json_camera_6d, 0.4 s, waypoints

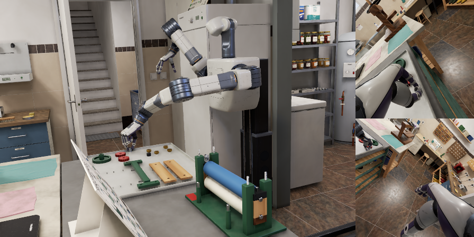R -74 -324 2183, 6 98 20, -93 13 -34, 96, tips 15 -12 123, 21 106 124, 4 106 125, -13 107 122, -28 104 102. L -254 153 1661, 6 98 20, 94 -13 33, 4, tips 16 -32 124, 16 -57 126, 7 -44 67, -10 -40 59, -21 -40 54. Base. Camera 501, -6 -98 -20
{"right": {"position": [-0.074, -0.324, 2.183], "rotation": [0.361, 0.169, -0.917, -0.931, 0.129, -0.343], "gripper": 0.096, "thumb": [0.015, -0.012, 0.123], "index": [0.021, 0.106, 0.124], "middle": [0.004, 0.106, 0.125], "ring": [-0.013, 0.107, 0.122], "little": [-0.028, 0.104, 0.102]}, "left": {"position": [-0.254, 0.153, 1.661], "rotation": [-0.345, -0.168, 0.923, 0.937, -0.126, 0.327], "gripper": 0.004, "thumb": [0.016, -0.032, 0.124], "index": [0.016, -0.057, 0.126], "middle": [0.007, -0.044, 0.067], "ring": [-0.010, -0.040, 0.059], "little": [-0.021, -0.040, 0.054]}, "base": [0.000, 0.000, 0.000]}

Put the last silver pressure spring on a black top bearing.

{"right": {"position": [-0.074, -0.324, 2.183], "rotation": [0.361, 0.169, -0.917, -0.931, 0.129, -0.343], "gripper": 0.096, "thumb": [0.015, -0.012, 0.123], "index": [0.021, 0.106, 0.124], "middle": [0.004, 0.106, 0.125], "ring": [-0.013, 0.107, 0.122], "little": [-0.028, 0.104, 0.102]}, "left": {"position": [-0.250, 0.118, 1.645], "rotation": [-0.361, -0.172, 0.916, 0.931, -0.124, 0.344], "gripper": 0.000, "thumb": [0.016, -0.042, 0.121], "index": [0.018, -0.045, 0.121], "middle": [0.007, -0.044, 0.063], "ring": [-0.010, -0.041, 0.056], "little": [-0.022, -0.042, 0.051]}, "base": [0.000, 0.000, 0.000]}
